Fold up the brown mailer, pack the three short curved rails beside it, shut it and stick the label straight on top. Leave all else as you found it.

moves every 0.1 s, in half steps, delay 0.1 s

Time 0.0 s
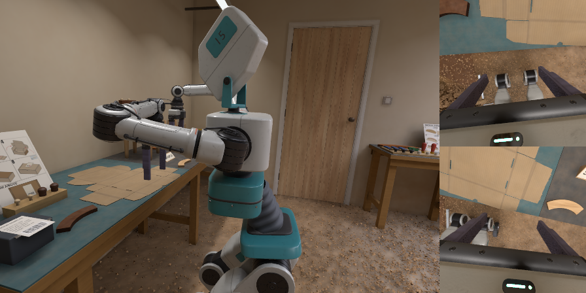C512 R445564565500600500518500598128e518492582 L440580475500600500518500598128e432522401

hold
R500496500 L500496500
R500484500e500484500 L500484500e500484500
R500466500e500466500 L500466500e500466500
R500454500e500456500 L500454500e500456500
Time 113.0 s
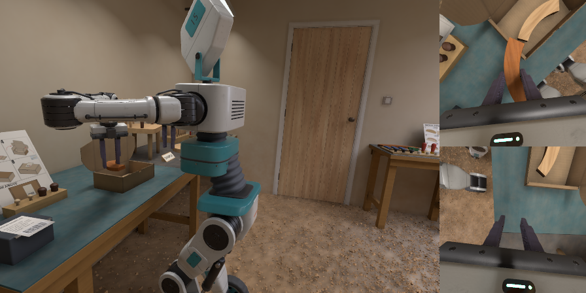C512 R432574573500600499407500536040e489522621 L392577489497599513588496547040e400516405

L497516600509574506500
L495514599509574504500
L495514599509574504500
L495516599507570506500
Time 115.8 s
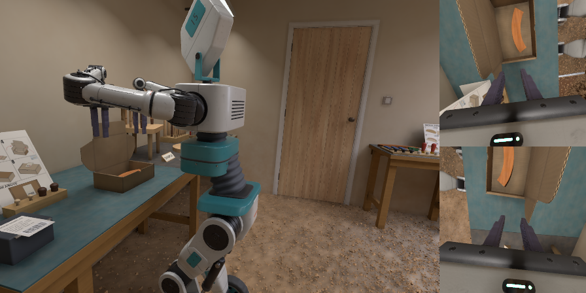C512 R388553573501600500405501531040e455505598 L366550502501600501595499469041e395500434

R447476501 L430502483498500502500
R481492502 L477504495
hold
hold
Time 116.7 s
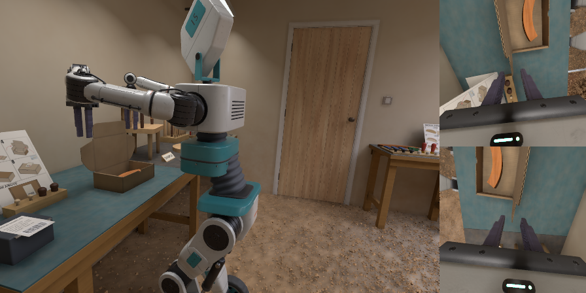C512 R381550573500600500405500531040e451502592 L357550500500600500595500469041e395500437

hold
hold
hold
R502552502 L500550500
R503594503500500500460 L500592502500500502460
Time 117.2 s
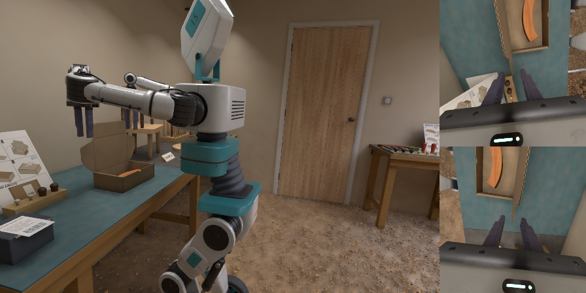C512 R381554573500600500405500530040e451504593 L358554500500600500595500469041e394502436

R502570502 L498570502
R500520500 L498520500
hold
R500500500
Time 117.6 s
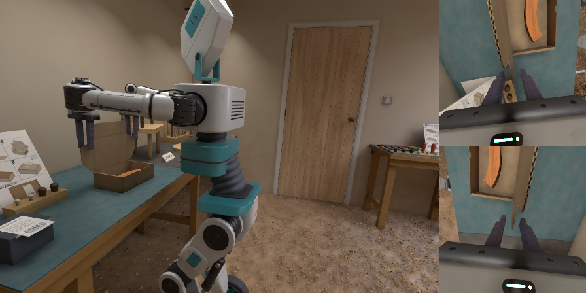C512 R381563573500600500405500531014e452509594 L357563500499600500595501469032e394507435

hold
hold
hold
R502502500500506500500 L502500500500496500500
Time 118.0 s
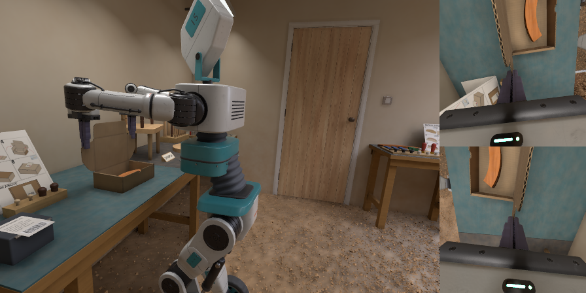C512 R381563573500600500405500531002e452509594 L357563500500600500595500469002e394507435

R511502496500532500500 L511500498500470500500
R519502490500560500500e511500515 L521500496500440500500
R522502482500578500500e513500515 L529500500500422500500
R523502478500588500500e512506513 L532500505502414500500
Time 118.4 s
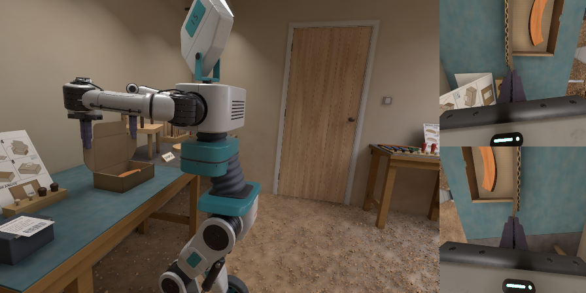C512 R384563572499600500419499558002e454509597 L360563499499600500600501500002e394507432

R522504472500594502500e512506513 L537502510503408503500e501496486
R521504468499596506500 L538502514505404505500e501496488
R518506463498596508500 L535504518507404506500e500498492
R514506462496594509500 L532504521509406506500e500498500
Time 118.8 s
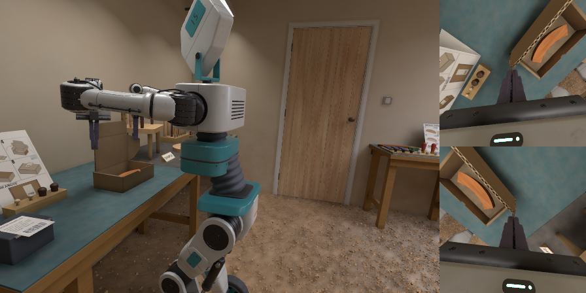C512 R389563566495600502477497597002e457510600 L368563502495600501576503565002e394506430

R512508466495586511500 L530506523512414509500
R513510470498572518500 L529510519514428513500
R523518478502542527500 L530516504515458524500
R534526485508514537500 L535524491517486536500
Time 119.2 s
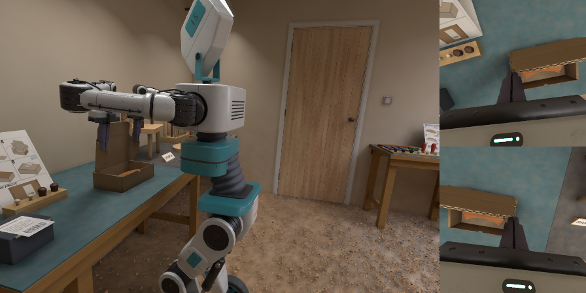C512 R392565558484599506535500594002e460514604 L375565506483599505527500596002e394507427

R539532488513502542500 L538532486515498542500
R539536490515502542500 L536538485515498544500
R535540491514502540500 L534542487514498540500
R531542490511500535500 L530544486513500536500
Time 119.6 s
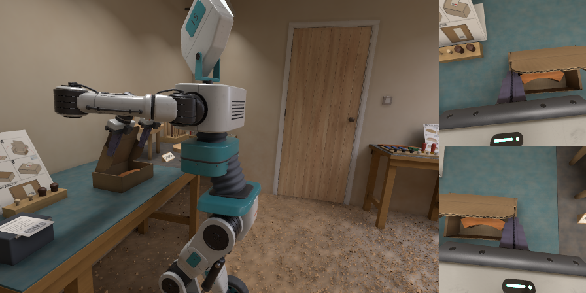C512 R401574555448584517536503593002e469521611 L384573503448584517526497597002e395512421

R526544493509500526500e515534505 L525546489509500526500e499532512
R522546494507498516500 L523548491502502517500
R517544498505498503500 L518548492499502506500
R513540499502498498500 L514542493498502500500
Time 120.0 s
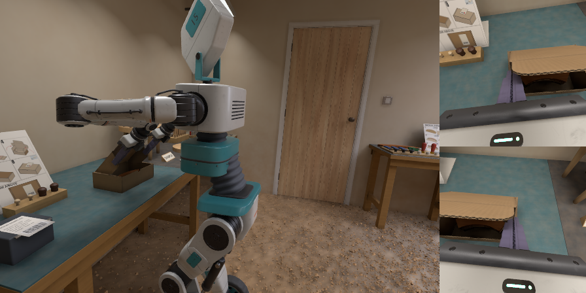C512 R405581554434573521534504594002e472528611 L388581502434572521528497596003e395520424

R506526499501498496500 L507528495
L503518497495502493500
R502508500
hold
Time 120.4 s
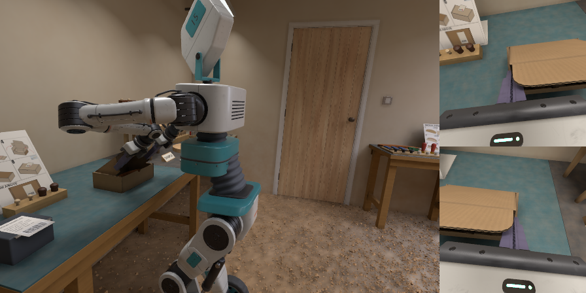C512 R407585554433571521533503594002e472530611 L389584501433571522529497596002e395522424

L500508498497500493514
hold
hold
hold
hold
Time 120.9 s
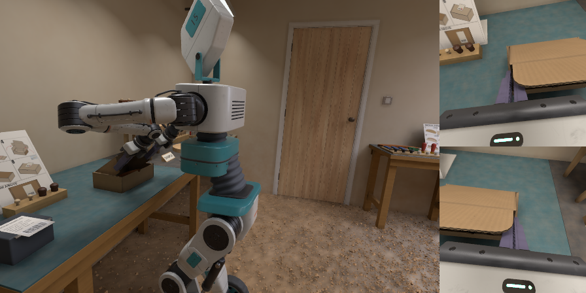C512 R407585554433571521533503594002e472530611 L390585501434572522529497596016e395522424

hold
L502496498
R500510500 L520478494
R500512500 L532462482497500497500
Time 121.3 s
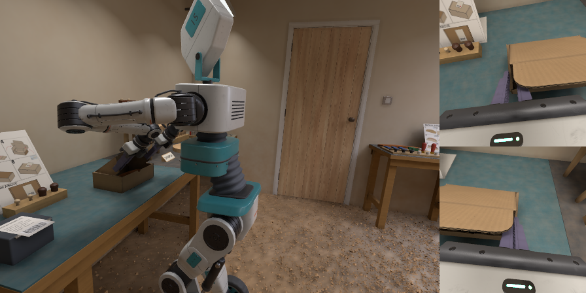C512 R407585554433571521533503594002e472530611 L392583500435573522529497596016e395521424

L512468454489510485500e510460437
L489478430481526475514e530442373
Re498498500 L483460445476548478500e545434369
L488434471474566486540e551436398
